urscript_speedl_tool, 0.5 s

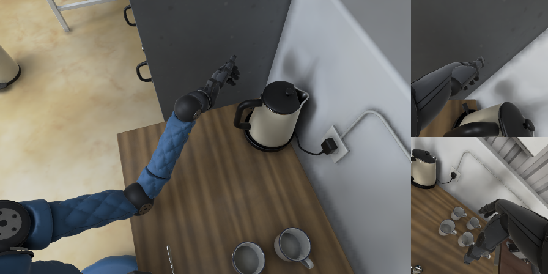R 38 488 -45, 0 100 0, 96 0 28, 96, tips 17 -13 122, 29 106 123, 6 107 125, -18 107 121. L 107 663 528, 93 33 16, 23 -17 -96, 0, tips 67 -95 79, 27 -81 105, 6 -85 111, -16 -79 106. Camera 874, -1 89 46, 100 1 0

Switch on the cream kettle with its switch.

speedl(in_tool([-0.002, 0.001, 0.000, 0.00, 0.00, 0.00]), a=5) # right
rq_move(0) # right
set_thumb([0.000, 0.000, 0.000]) # right
set_index([0.000, 0.000, 0.000]) # right
set_middle([0.000, 0.000, 0.000]) # right
set_ring([0.000, 0.000, 0.000]) # right
speedl(in_tool([-0.062, 0.000, 0.106, -0.45, -0.49, -0.11]), a=5) # left
rq_move(255) # left
set_thumb([0.000, 0.000, 0.000]) # left
set_index([0.000, 0.000, 0.000]) # left
set_middle([0.000, 0.000, 0.000]) # left
set_ring([0.000, 0.000, 0.000]) # left
